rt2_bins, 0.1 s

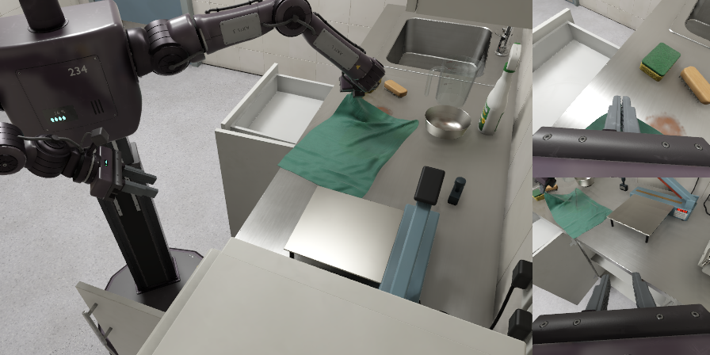R 315 114 1148, 6 78 -62, 100 -8 0, 32. L -62 814 1000, -70 22 -68, 29 96 1, 2. Camera 1027 155 1788, -69 22 -69, 34 94 -4

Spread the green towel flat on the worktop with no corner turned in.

0 128 128 128 128 128 128 181 124 133 134 128 129 125 255
